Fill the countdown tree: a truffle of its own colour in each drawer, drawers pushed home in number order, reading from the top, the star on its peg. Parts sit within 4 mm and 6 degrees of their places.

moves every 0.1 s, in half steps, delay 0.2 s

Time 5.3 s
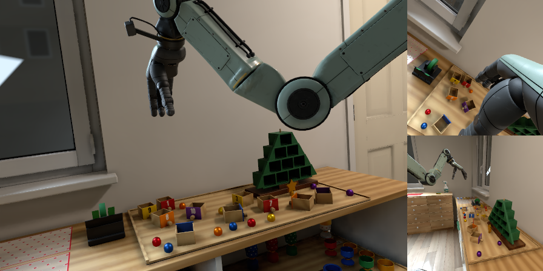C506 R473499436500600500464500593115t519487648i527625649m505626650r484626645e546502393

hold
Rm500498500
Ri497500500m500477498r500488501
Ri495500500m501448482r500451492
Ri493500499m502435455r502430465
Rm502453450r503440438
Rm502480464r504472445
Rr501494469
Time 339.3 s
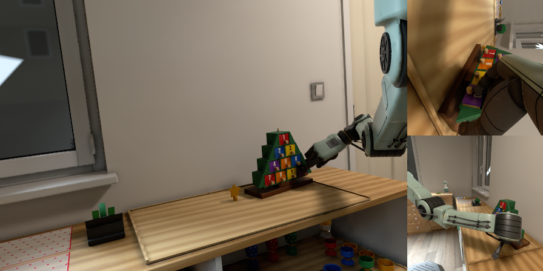C506 R612575549467567567410500456041t520514649i520597650m508552590r487548579e623534448

R497498503
hold
hold
Ri499501500
Ri498501499
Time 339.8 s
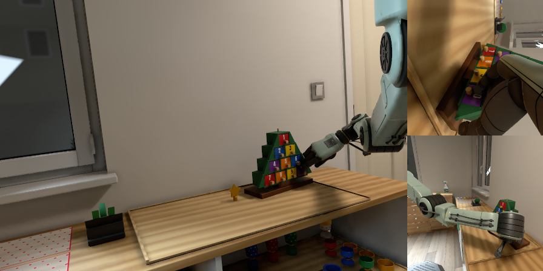C506 R611575551467567566410500456041t520514649i520597650m508552590r487548579e623531450

R500500500t500501500i499499500
R504500490t500504500i499496500
R508498480501504501500t500508500i500492500
R506496470499510504500t500510500i500490500
R500494465495514506500t500511500i501489500
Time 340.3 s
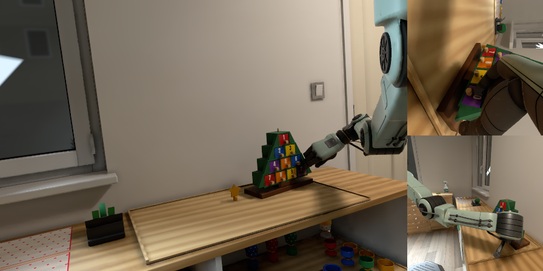C506 R611575549468567567410500456037t520517649i519594650m508552590r487548579e623533449

R490492461493518507500t500510500i500495500
R478490459491520510500t500503500i500495500
R472488456489522512500t500503500i500497500
R468486455491522510500t501504499i501493499m500500499
R458486451488522510500t500502500i500498500m500501500
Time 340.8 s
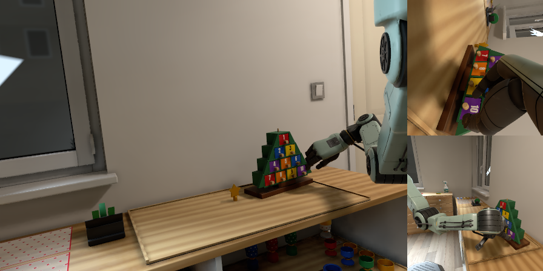C506 R609572539474569567404492472019t520529649i520583650m508552589r487548579e620550437

R449484449484524512500
R442484448482526514500m500500501
R430482447478530515500
R414480446472536515500
R404482451468538514500
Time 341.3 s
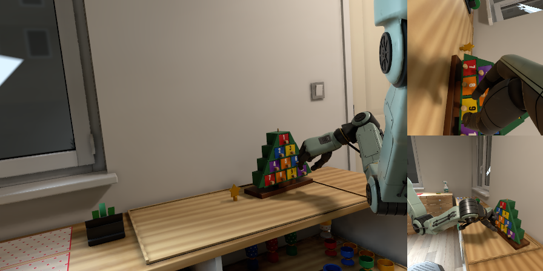C506 R596568524483577562402479498016t520531649i520580650m508553590r487548579e611566424

R399486459467536516500
R394488471465538514500
R387490481464540513500
R381494494465542512500
R379498509465544512500
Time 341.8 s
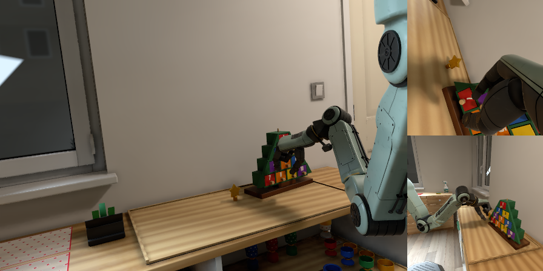C506 R569565512491591540413473541016t520531649i520580650m508552590r487548580e596574415

R379502523466546507500
R383508537469546504500
R393512543473544503500
R412516547479542500500
R435518541484534497500
